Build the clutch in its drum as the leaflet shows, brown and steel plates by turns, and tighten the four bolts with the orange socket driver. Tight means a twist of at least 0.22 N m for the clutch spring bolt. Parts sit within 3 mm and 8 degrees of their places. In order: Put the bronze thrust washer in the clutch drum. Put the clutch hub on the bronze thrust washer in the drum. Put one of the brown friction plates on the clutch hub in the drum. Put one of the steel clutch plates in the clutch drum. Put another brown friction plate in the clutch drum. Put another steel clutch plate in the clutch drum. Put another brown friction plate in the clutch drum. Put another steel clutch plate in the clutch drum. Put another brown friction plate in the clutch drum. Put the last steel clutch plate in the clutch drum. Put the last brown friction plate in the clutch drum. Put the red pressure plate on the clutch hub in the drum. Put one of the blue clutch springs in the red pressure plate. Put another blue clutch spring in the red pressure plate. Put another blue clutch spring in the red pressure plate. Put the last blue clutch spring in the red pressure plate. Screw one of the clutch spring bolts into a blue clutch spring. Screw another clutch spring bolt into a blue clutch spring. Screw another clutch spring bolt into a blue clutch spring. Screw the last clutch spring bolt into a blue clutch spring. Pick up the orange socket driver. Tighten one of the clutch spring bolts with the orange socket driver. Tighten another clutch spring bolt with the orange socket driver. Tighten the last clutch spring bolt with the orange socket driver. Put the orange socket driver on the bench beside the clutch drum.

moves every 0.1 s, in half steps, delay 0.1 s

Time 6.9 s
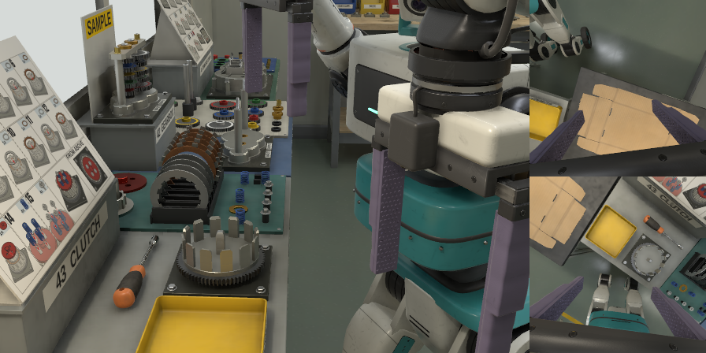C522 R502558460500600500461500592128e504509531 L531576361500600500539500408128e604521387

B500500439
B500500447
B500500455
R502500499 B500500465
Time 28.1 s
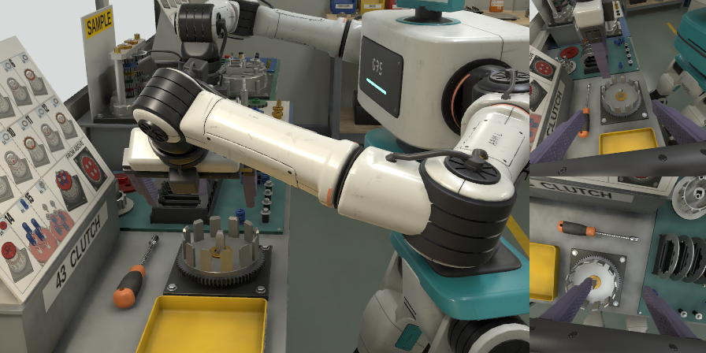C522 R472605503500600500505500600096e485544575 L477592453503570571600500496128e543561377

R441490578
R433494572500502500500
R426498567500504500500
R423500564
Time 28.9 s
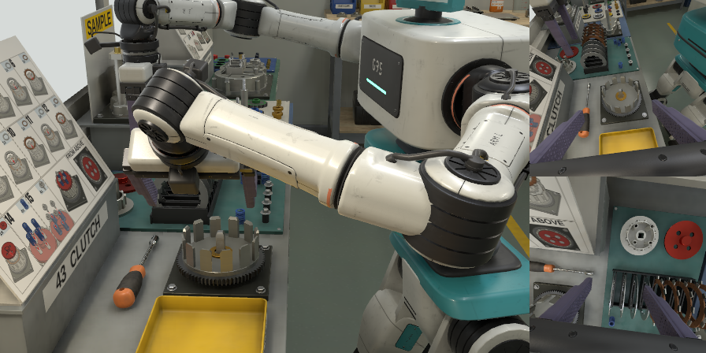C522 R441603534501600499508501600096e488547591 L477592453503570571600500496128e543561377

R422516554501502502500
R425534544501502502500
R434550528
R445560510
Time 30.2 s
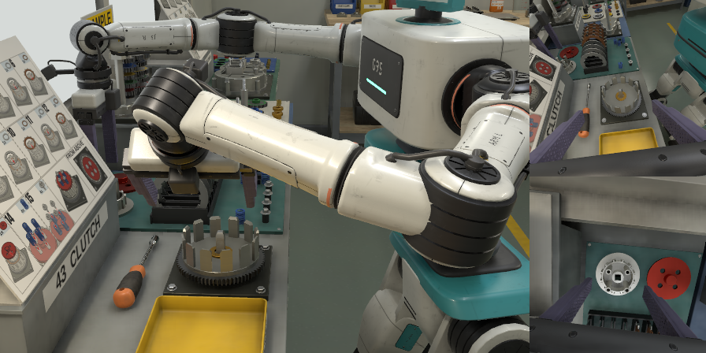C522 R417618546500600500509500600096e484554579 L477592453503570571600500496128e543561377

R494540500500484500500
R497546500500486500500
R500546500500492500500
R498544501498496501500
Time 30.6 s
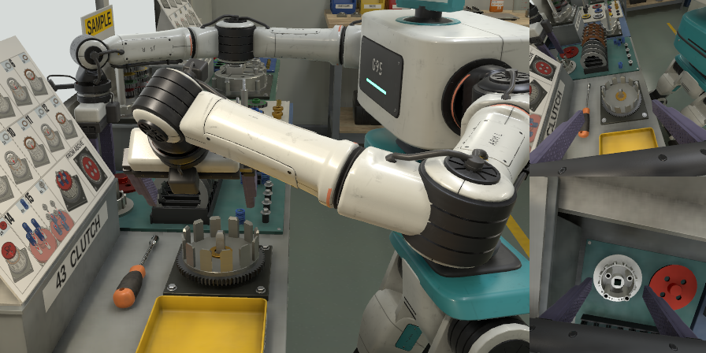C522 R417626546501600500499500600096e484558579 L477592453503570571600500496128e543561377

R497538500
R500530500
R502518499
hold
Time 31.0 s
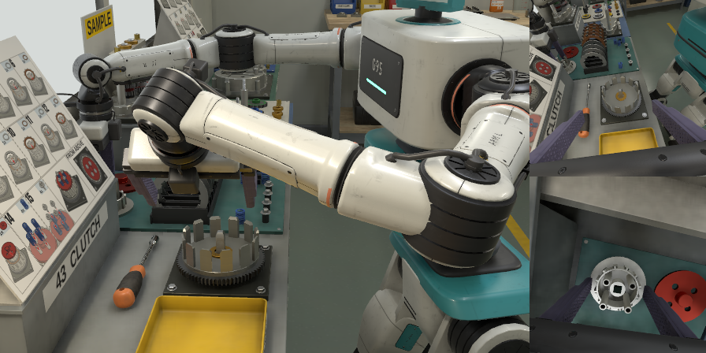C522 R416635546500600499497501600096e484562579 L477592453503570571600500496128e543561377

hold
R500500500500500500480
hold
hold
hold
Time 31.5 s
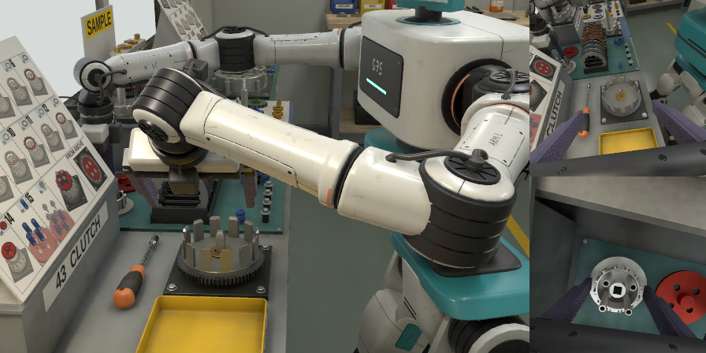C522 R417636546500600499497501600096e484563579 L477592453503570571600500496128e543561377

hold
hold
R500494500
R500472500
R498444501500500500490
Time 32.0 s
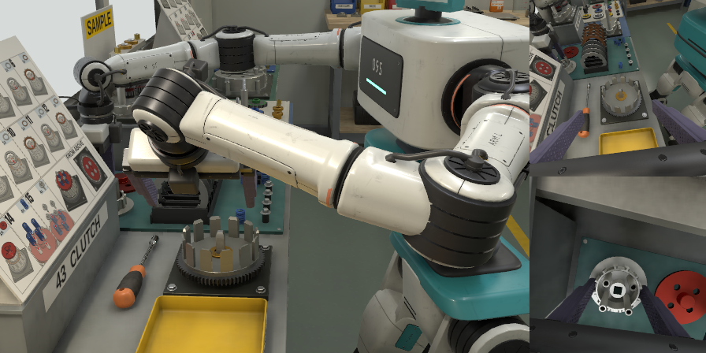C522 R417635546500600500497500600084e484563579 L477592453503570571600500496128e543561377

R500416500
R502400499
R502394499
R508398493
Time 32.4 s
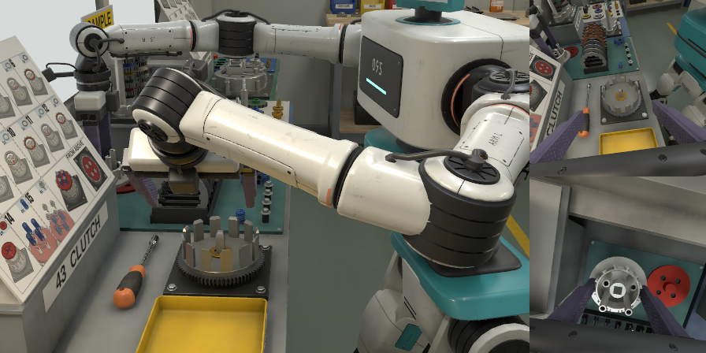C522 R416616547500600499497501600084e484555579 L477592453503570571600500496128e543561377

R530416479500502500500e506454510
R555438466e511462531
R574466454502504499500
R583488446
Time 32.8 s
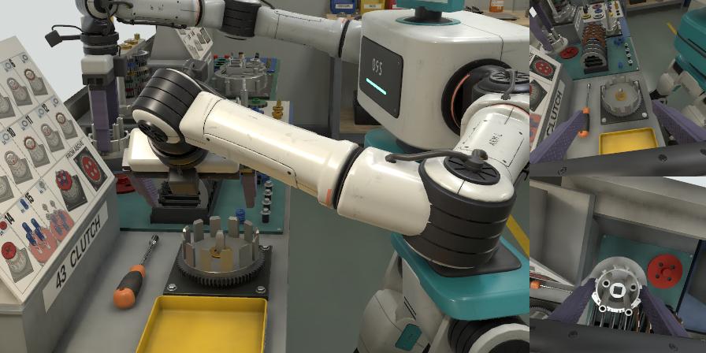C522 R425600541500600500498500600084e486545582 L477592453503570571600500496128e543561377

R587498445499504498500
R589500444499506498500
R589500444
R588500442499504498500
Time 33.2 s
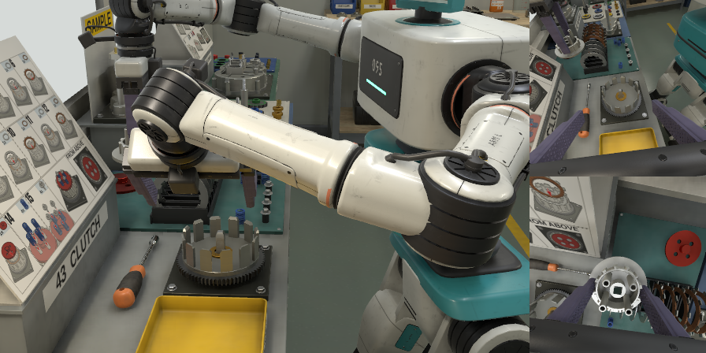C522 R444600529500600501502499600084e488544588 L477592453503570571600500496128e543561377

R584500438499504498500
R578502432499504498500
R571506423
R565510417
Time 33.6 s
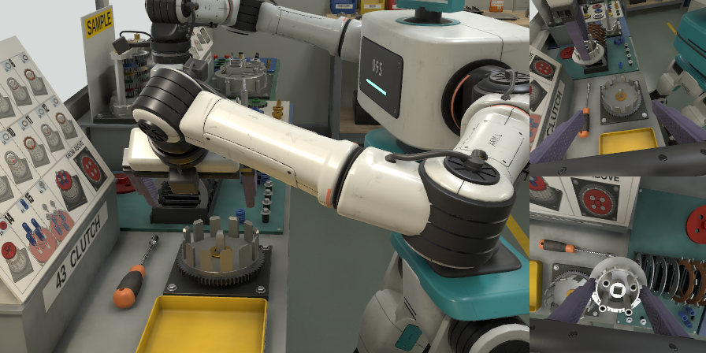C522 R461600515500600500505500600084e487543586 L477592453503570571600500496128e543561377

R558512415
R556512415
R554512416e495494427
R551516421e499494432
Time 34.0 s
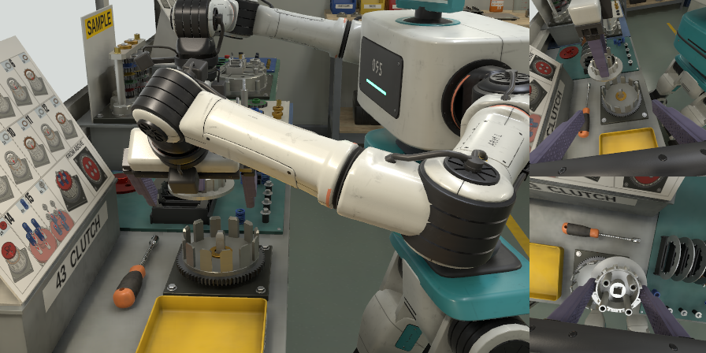C522 R474603496500600500505500600084e485543572 L477592453503570571600500496128e543561377

R538530440
R524546463
R510548484
R503540497
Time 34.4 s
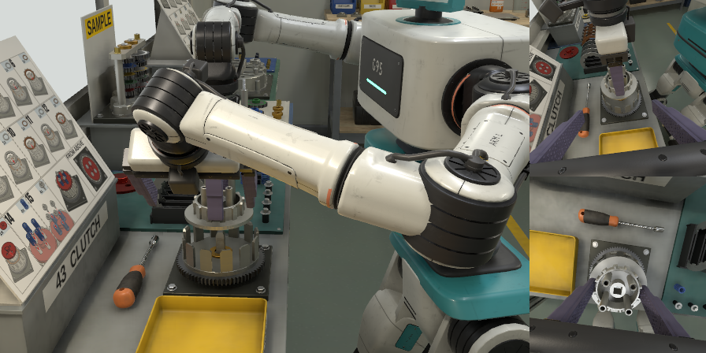C522 R481611484500600500505500600084e484545560 L477592453503570571600500496128e543561377

R500520500
hold
hold
R498506501
R498516501
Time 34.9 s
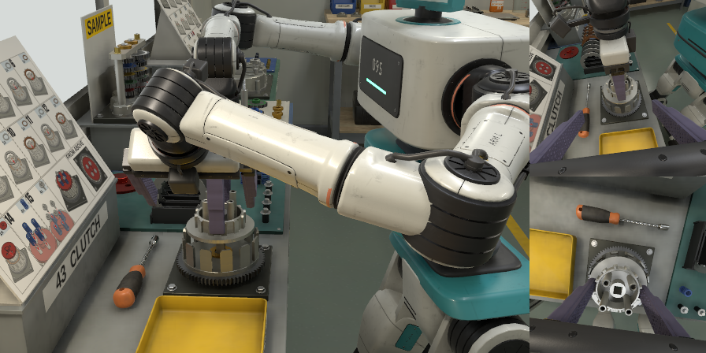C522 R481616484500600500505500600084e484548559 L477592453503570571600500496128e543561377

R500522500
R501524502
R501526502
R500526500
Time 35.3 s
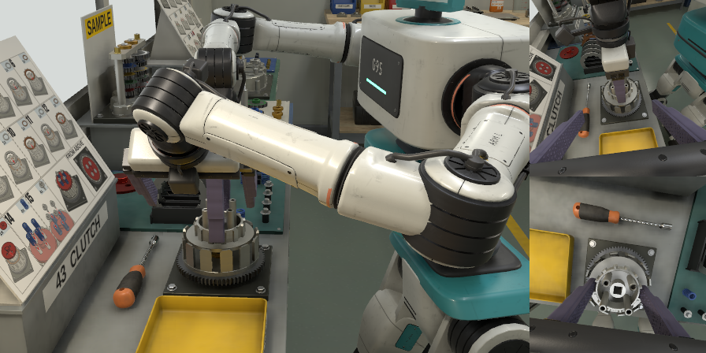C522 R481620484500600500504500600084e483550559 L477592453503570571600500496128e543561377

R500524500
R500522500500500500510
R500512500500500500506
hold
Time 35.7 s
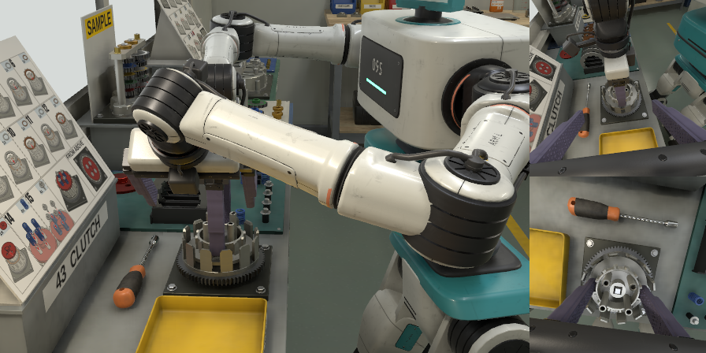C522 R481626484500600500505500600084e483553559 L477592453503570571600500496128e543561377

R500500500
R500496500
R500472500
R500442500 L498500501498502501460
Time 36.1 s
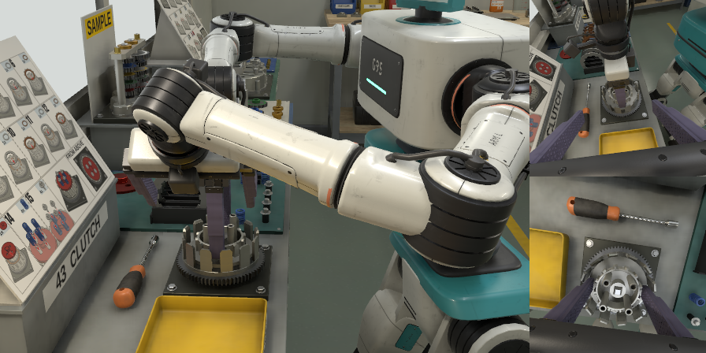C522 R481626484500600500505500600090e483553559 L477592453503570571600500496128e543561377

R501416502 L495496512500508506460
R498404507500500500460 L491492526501512513460
R491414532502500499460 L487490537500518518500
R482434561502500499460 L486490544501522523460
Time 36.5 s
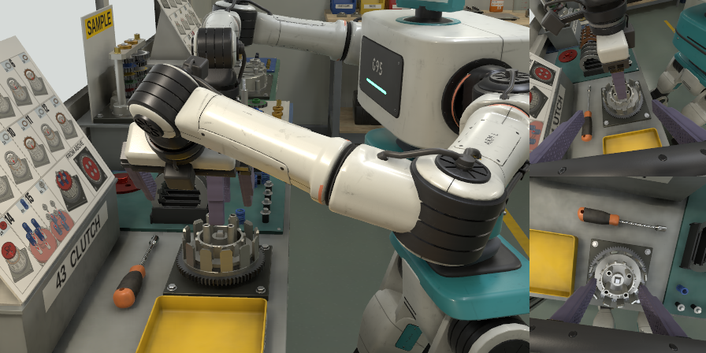C522 R481609485500600500505500600068e484545560 L476592456503571571599505491122e541561378

R473460585502500499467 L483488547500524524460
R471482597 L483488547500524524465
R470490603503500500500e514496589 L483488547503524524500
R469490604 L483488547503524524500
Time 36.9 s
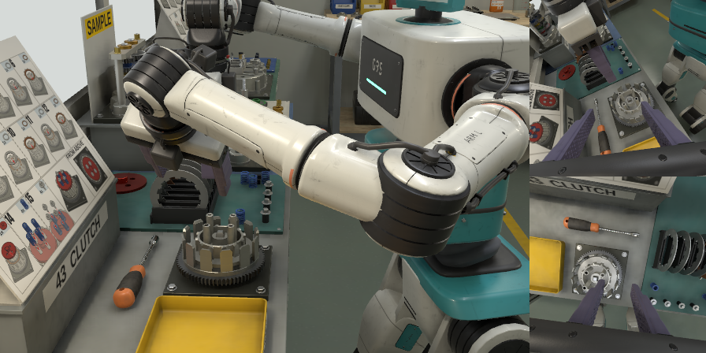C522 R476599502500600500504500600048e485542576 L473589466503571570594522473080e534561383

R467490603503500500500 L484488546500524524500
R469490601 L484488548501524526500
R470490603 L484488548501524526500
R470490603504500499500 L483488547501524523500
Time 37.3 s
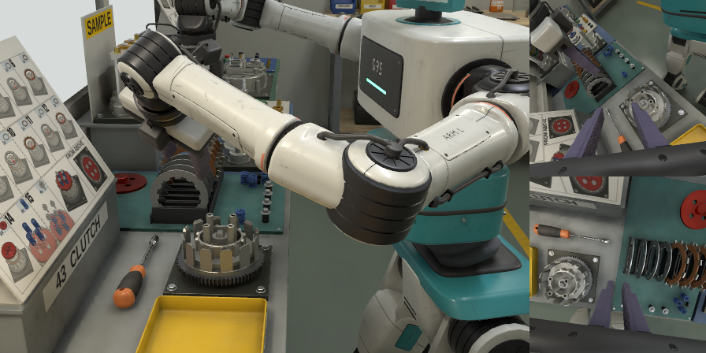C522 R469597525500600501504499600016e491542595 L469586476503571570581539456053e527562389

R467490603 L483488547503524524500e470488529
R468492600e537502558 L483488547501524526500e475490529
R472500593503500500500 L484486546501522526500
R476510582 L484488546500522524500
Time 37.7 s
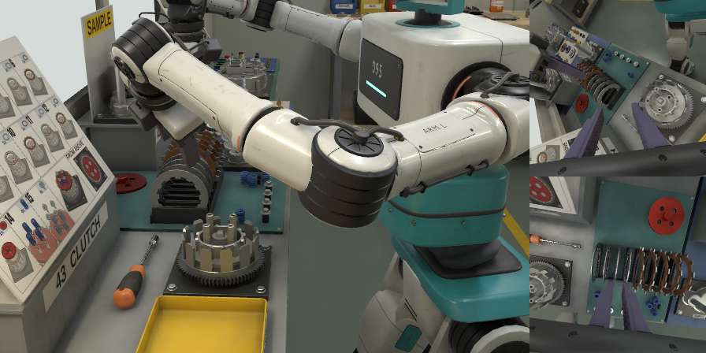C522 R462595547501600502504498600016e499544609 L466584487504571570563553443053e520560396

R485528550 L481490545500524524500
R495536515 L483488547503524524500
R500526500 L484490543501522523500
L486490539501520520500
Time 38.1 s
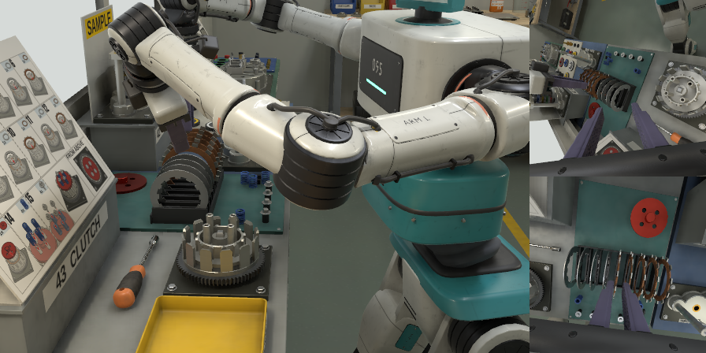C522 R459600559501600503504497600016e503547616 L462581497503571570540564434053e514559404

L489490530502516517500
L491496521501510513500
L495498510
hold
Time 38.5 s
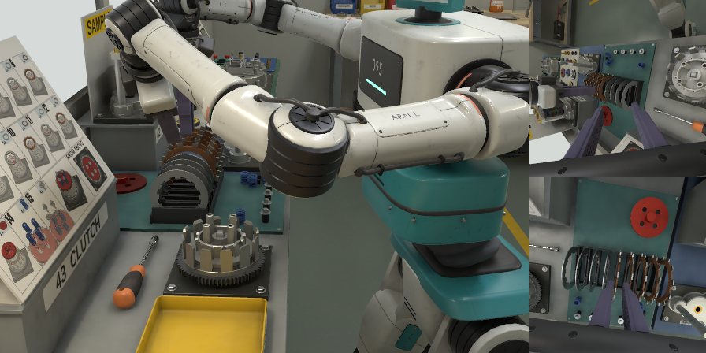C522 R459601559501600503504497600016e503548616 L460580504503571570523568430053e510559410

hold
R500522500
R499542498
R499548498
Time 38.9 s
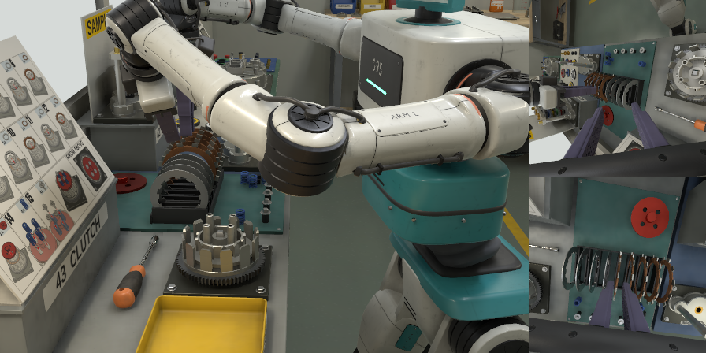C522 R459603559500600503504497600016e503549616 L460579505503571570523568430053e510558410

R500540500
R500522500
hold
hold
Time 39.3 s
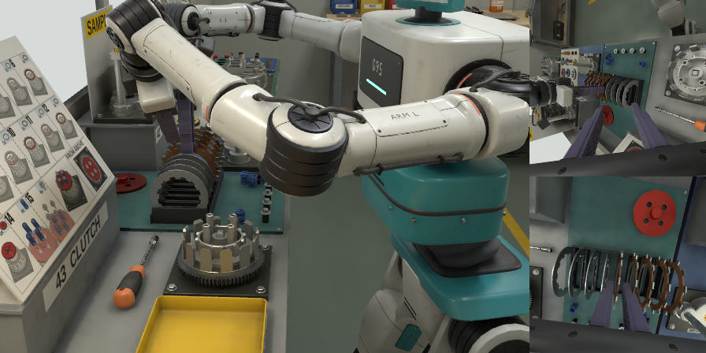C522 R459611559501600503504497600016e503552617 L459579505503571570523568431053e510558410

R500500500500500500483
hold
hold
hold
R500494500 L500502503
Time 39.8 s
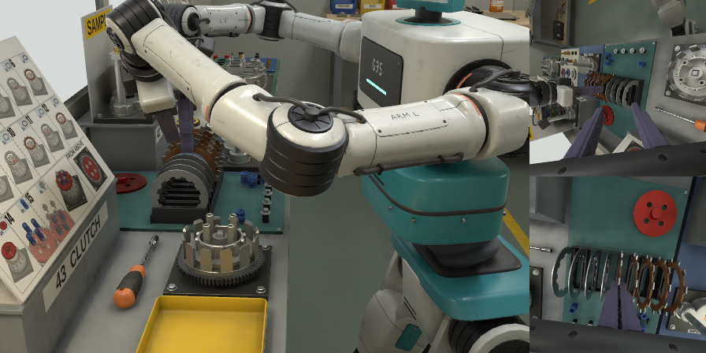C522 R459611559501600503504497600002e503552617 L459579505503571570523568431053e510558410

R499472498 L502514514
R499446498 L502526527
R500422497e499466493 L501528528
R500406497e495458485 L501524523
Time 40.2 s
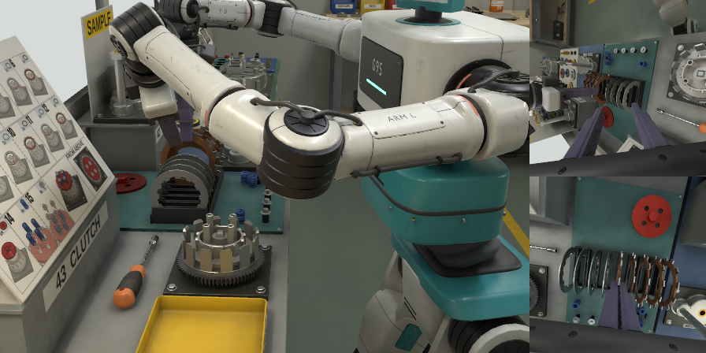C522 R459603558501600503504497600002e503550616 L460583508503571570523568431053e510560412

R500398494e497448481 L502512514
R502400493500500500500e506434482
R501416483490500501500e512442490 L499500498
R501438467477500501500e513468499
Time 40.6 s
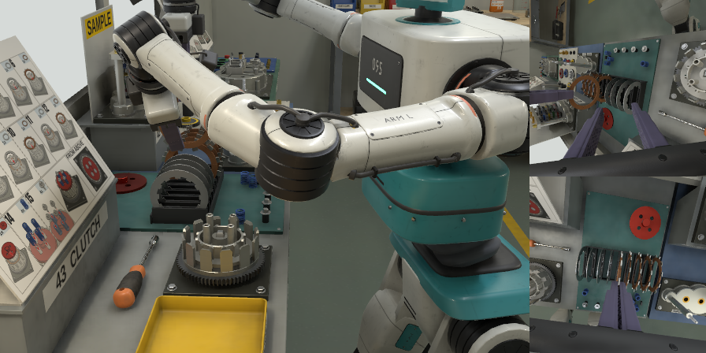C522 R459581557500600502504498600002e503538612 L460586511503571570523568431053e509561413

R502470456469500501500e509500511
R502496453466500500500
R502508451464500502500
R502508451464500502500
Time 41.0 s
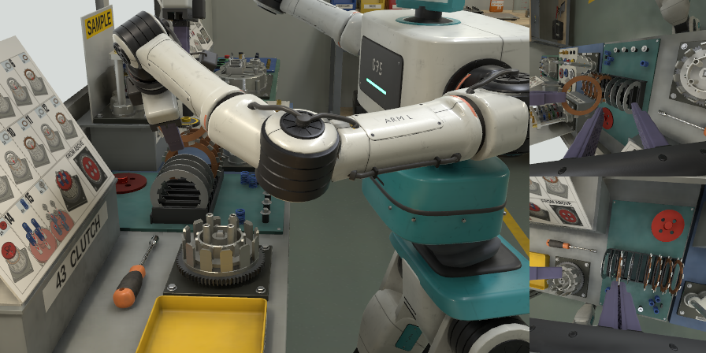C522 R459576547499598479504521598002e505536614 L460586511503571571523568431053e509561413

R504510449464500502500
R504512449463500500500
R504512449463500500500
R502512451464500502500
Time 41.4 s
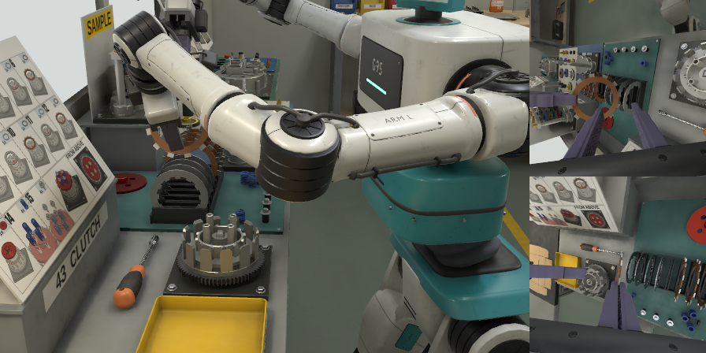C522 R460578536498588453504547588002e508543620 L460585511503571570523568431053e509561413

R502512453467500502500
R502512456469500501500
R501510465474500501500
R502506477483500502500
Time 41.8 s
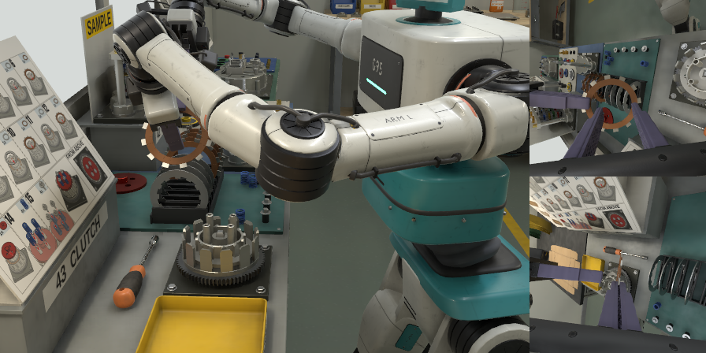C522 R460581526497575434503567575002e511550624 L460586511503571570523568431053e509561413

R501502489
R502500496497500500500
hold
hold
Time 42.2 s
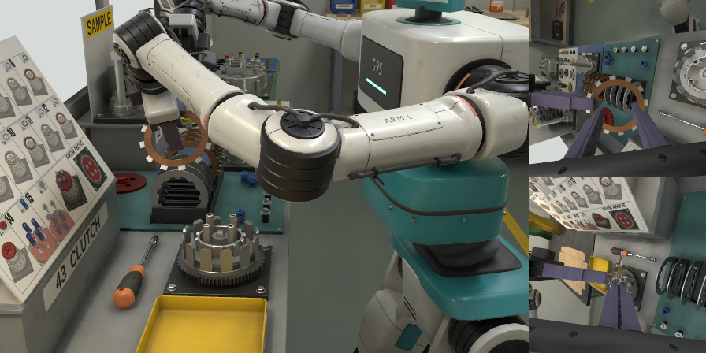C522 R461582524497571429503571571002e512553625 L460586511503571570523568431053e509561413

L501510513
L501520523
L500524527501502502500
L500520524501502502515
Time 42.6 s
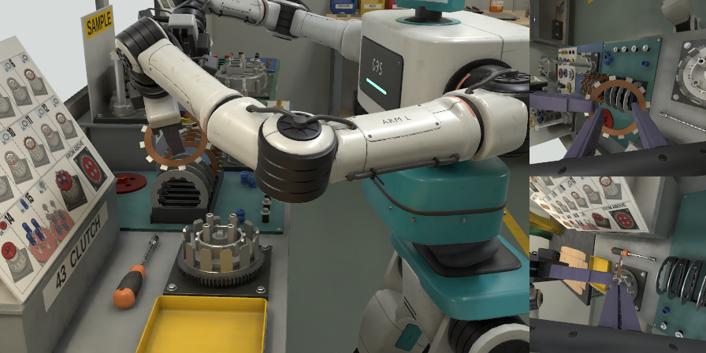C522 R461582524497571429503571571002e512553625 L460588514503571571523568431053e508562414

L501512513
hold
hold
L500500500
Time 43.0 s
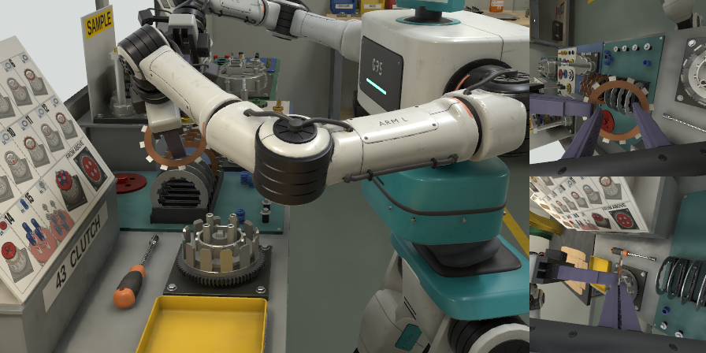C522 R461582524497571429503571571002e512553625 L460591516503571571522569431065e508564416

hold
R500500500500500500515
hold
hold
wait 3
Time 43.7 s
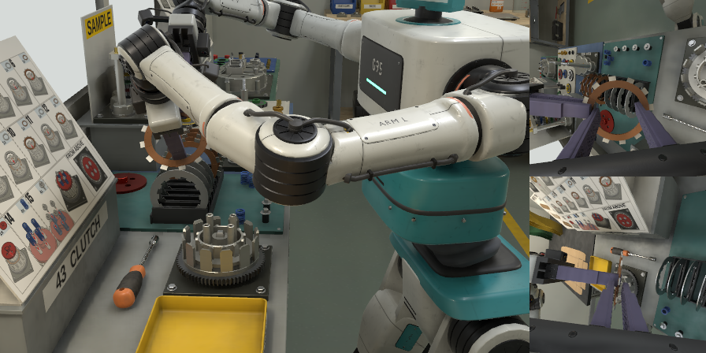C522 R461582524497571429503571571017e512553625 L460591516503571571522569431065e508564416

R500498503
R500484518503500500500
R499474533507500499500 L502500499498500501500
R500488527517500498500 L509504486491502502500
R496512514530500498500 L517512474481504503500
